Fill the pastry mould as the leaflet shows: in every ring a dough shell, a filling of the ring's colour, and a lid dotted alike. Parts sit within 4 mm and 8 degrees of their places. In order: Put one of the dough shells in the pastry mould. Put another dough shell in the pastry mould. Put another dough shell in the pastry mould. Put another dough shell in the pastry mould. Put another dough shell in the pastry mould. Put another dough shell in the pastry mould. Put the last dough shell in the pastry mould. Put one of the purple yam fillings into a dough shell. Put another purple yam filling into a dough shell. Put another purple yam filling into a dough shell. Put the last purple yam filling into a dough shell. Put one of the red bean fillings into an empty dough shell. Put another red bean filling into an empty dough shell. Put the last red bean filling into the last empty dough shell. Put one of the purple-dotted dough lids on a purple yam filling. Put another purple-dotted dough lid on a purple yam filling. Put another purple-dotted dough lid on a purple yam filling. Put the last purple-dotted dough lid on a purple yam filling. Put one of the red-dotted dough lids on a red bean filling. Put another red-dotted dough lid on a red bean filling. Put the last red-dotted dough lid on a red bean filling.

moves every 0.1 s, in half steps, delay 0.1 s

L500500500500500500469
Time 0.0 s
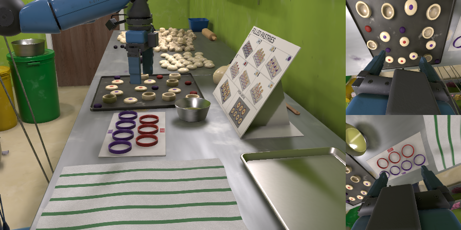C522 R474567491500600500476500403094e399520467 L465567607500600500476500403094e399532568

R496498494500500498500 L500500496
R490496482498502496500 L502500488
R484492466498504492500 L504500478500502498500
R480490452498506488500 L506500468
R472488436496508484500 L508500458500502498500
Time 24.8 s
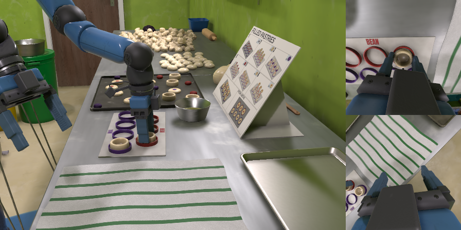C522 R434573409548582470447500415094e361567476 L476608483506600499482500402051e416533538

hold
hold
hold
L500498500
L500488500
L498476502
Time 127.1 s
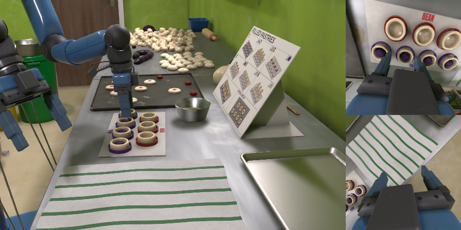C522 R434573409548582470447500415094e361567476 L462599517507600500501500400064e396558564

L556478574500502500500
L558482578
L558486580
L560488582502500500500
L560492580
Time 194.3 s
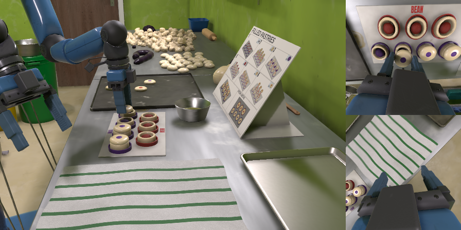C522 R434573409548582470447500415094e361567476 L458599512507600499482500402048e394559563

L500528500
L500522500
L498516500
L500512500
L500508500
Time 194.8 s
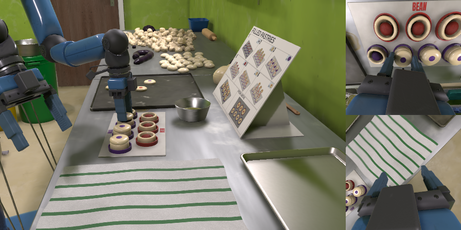C522 R434573409548582470447500415094e361567476 L458604512506600499482500402048e393559563

L500506500
hold
hold
L500500500
hold
hold
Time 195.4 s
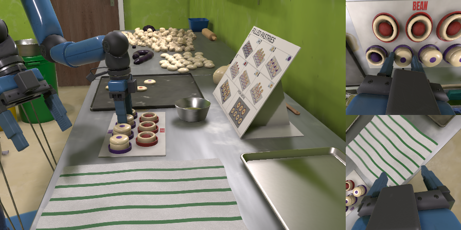C522 R434573409548582470447500415094e361567476 L458605512506600499482500402048e393559563

L498500500500500500516
hold
hold
hold
hold
hold
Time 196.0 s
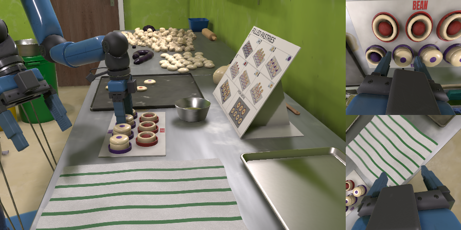C522 R434573409548582470447500415094e361567476 L458606512506600499482500402064e393559563

L500496500
L502486502498500498500
L502474504
L502468522500500496500
L504466542500500494500
L506472566
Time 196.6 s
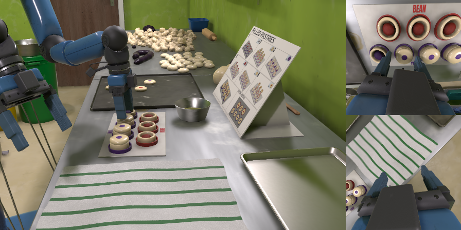C522 R434573409548582470447500415094e361567476 L458600515509600498482500402064e392560566

L510476586500500496500
L510480598
L510484606500500498500
L513488610
L513490608
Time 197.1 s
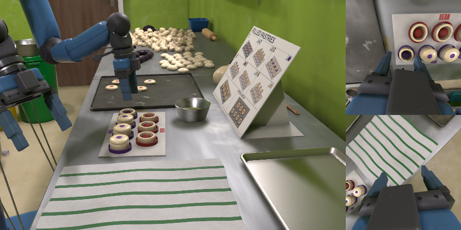C522 R434573409548582470447500415094e361567476 L461594541512599497482499402064e387564577

L511492608
L511496610500500498500
L513498610
L513498610
L513498610
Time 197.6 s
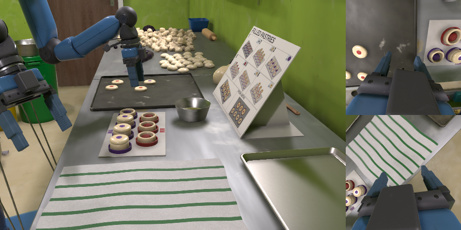C522 R434573409548582470447500415094e361567476 L464592568513599496481499402064e384565584

L513502610
L513504610502498502500
L511504610
L511506612
L513508610502500502500
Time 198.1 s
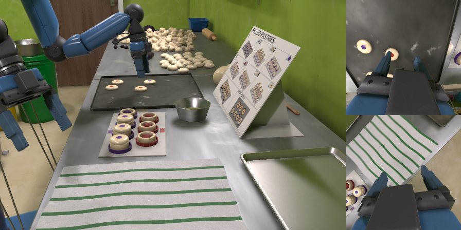C522 R434573409548582470447500415094e361567476 L467593602512599497482499402064e388564592

L510510600
L510512588502500502500
L508514572502500502500
L506514556502500504500
L504514540
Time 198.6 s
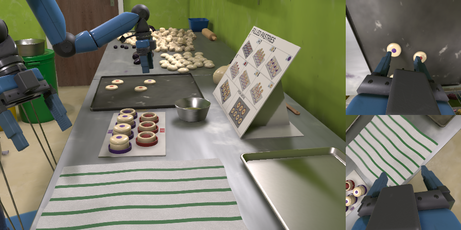C522 R434573409548582470447500415094e361567476 L470596625510599497482499402064e393562599

L502514524502500502500
L500508512502500502500
L500504504
hold
L500502500
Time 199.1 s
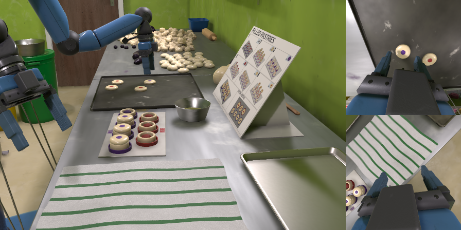C522 R434573409548582470447500415094e361567476 L470599631508600498482499402064e395561601

hold
L500500500500500502500
hold
hold
hold
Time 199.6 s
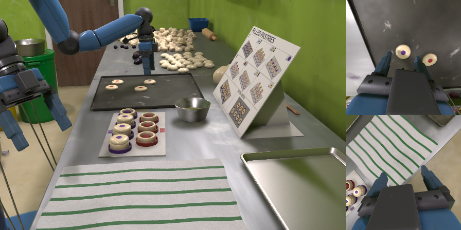C522 R434573409548582470447500415094e361567476 L470599631507600498482499402064e395561601

L500510500
L500524500
L498538498
L498544500
L500536500
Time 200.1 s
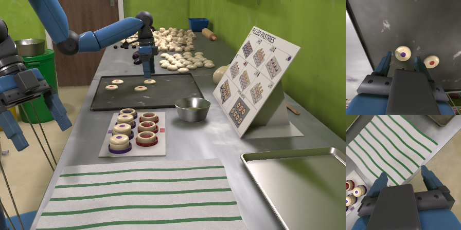C522 R434573409548582470447500415094e361567476 L470606631507600498482499402064e394561600

L500524500
L500516500
L500510500
L500502500502500500500
hold
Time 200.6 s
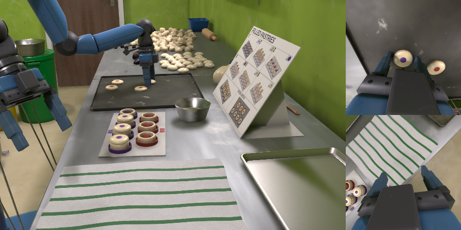C522 R434573409548582470447500415094e361567476 L470611631507600498482500402064e393562600

hold
hold
L500500500500500500484
hold
hold
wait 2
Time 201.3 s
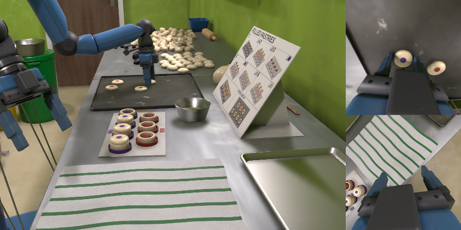C522 R434573409548582470447500415094e361567476 L470611631507600499482500402050e393562600

hold
hold
L500498500
L500496500
L500494500
L498494500
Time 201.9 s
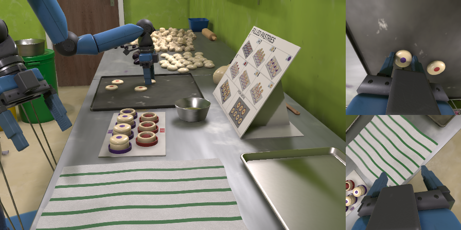C522 R434573409548582470447500415094e361567476 L470611631507600499482500402048e393562600

L500494500
L500496500
hold
hold
L500488500
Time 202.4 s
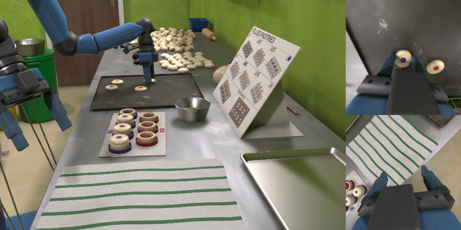C522 R434573409548582470447500415094e361567476 L470610631507600499482500402048e394561600

L500474496500500498500
L498464484500500496500
L496458468498500494500
L494458446
L492462426500500496500
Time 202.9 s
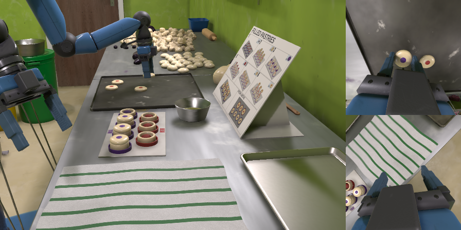C522 R434573409548582470447500415094e361567476 L470601626510599498482500402048e392562599

L490470412
L488476402
L488482398498500500500
L488484396498500498500
L488488396
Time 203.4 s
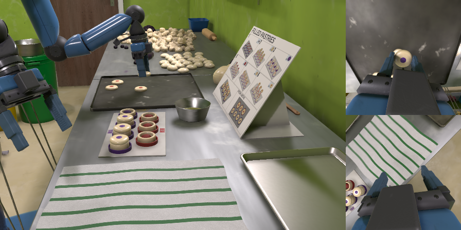C522 R434573409548582470447500415094e361567476 L466594597512599499482501402048e385565590

L488490396
L486494396
L486496394
L488498394
L488500396
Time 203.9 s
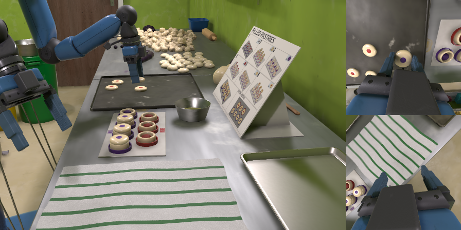C522 R434573409548582470447500415094e361567476 L462592568513599499482501402048e383565583

L488502396498500502500
L488504396
L488508404500500504500
L490510416
L492510430498502504500
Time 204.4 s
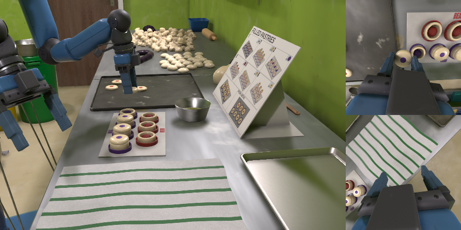C522 R434573409548582470447500415094e361567476 L459594541510599499482501402048e386564576

L492512444498502504500
L494512462500500504500
L496510478
L500508488500500502500
L500506496
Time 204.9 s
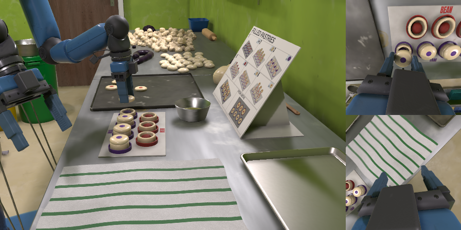C522 R434573409548582470447500415094e361567476 L457596532508600499482501402048e388563573

hold
L498500500
hold
hold
L500500500
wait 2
L500506500500500502500
L500514500
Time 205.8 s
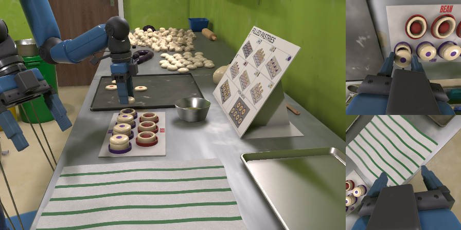C522 R434573409548582470447500415094e361567476 L457598532506600499482500402048e388563572

L500522500
L500528502
L498524502
L500514500
L500510500
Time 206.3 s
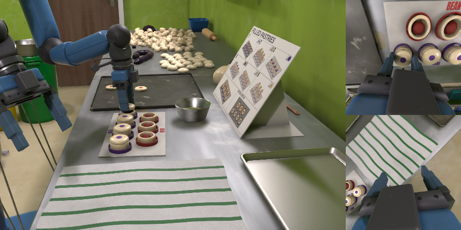C522 R434573409548582470447500415094e361567476 L457603532506600499482500402048e387563573

L500508500
L500506500
L500504500498500500500
hold
hold
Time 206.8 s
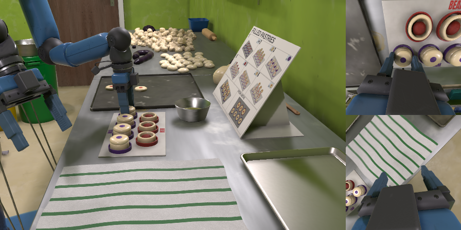C522 R434573409548582470447500415094e361567476 L457605532506600498482499402048e387563573

L500498500500500500516
hold
hold
hold
hold
hold
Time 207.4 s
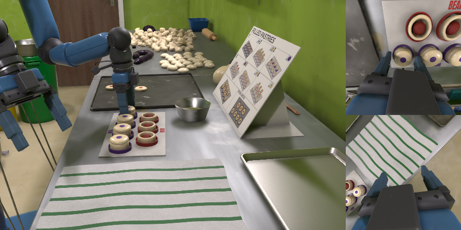C522 R434573409548582470447500415094e361567476 L457605532506600498482499402064e387563573

hold
L500488500
L500476504500500498500
L502468516500500494500
L502464534500500494500
L504464556500500496500
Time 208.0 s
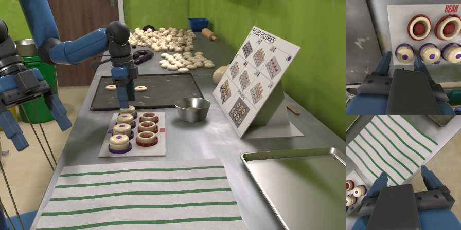C522 R434573409548582470447500415094e361567476 L458600534509600498482500402064e387563574

L506470576500500496500
L506478590
L506484598500500498500
L506488600
L506494602
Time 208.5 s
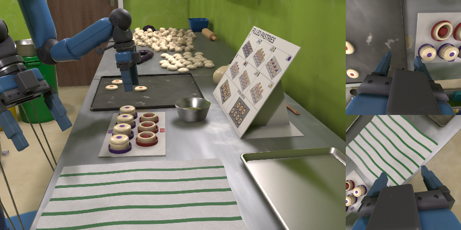C522 R434573409548582470447500415094e361567476 L460593557512599497482499402064e383565581

L506498602
L506500602
L506502602
L506506600
L506512592502500502500
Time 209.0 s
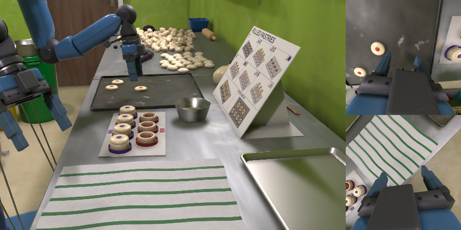C522 R434573409548582470447500415094e361567476 L461593588512599497482499402064e381566588

L506514582
L504516566502498504500
L502518552502498504500
L502516534502500504500
L500514520
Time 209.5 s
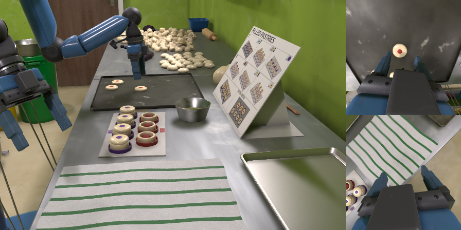C522 R434573409548582470447500415094e361567476 L462597605508600498482499402064e383565591

L500510510502500502500
L500506502
L500504500
hold
hold
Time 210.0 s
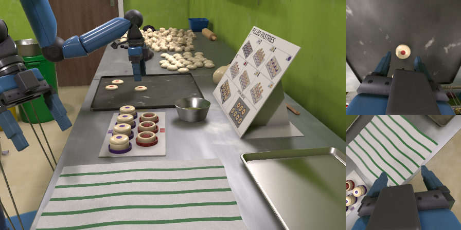C522 R434573409548582470447500415094e361567476 L462599606507600499482500402064e384565591

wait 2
L500510500500500502500
L500524500
L500536500
L500542500
L500536500
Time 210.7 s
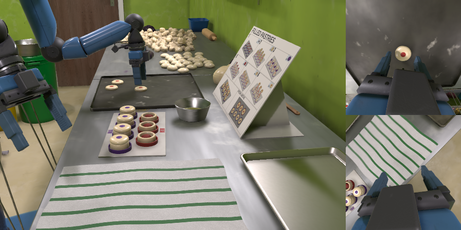C522 R434573409548582470447500415094e361567476 L462605606506600499482500402064e382565591

L500526500
L500516500
L500508500
L500504500
hold
